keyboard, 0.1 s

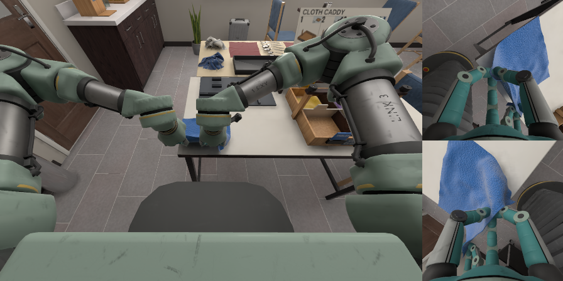R 7 448 321, 0 94 33, -1 33 -94, 0, tips 0 -11 144, 5 2 142, -5 2 141. L -124 449 323, 0 94 33, 0 -33 94, 0, tips 0 9 145, 5 -3 144, -6 -4 145. Base. Head 0 54. Camera 526, 0 81 58, 100 0 0

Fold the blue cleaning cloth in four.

R> d1 f3 s3 z4 L> f3 s3 z15
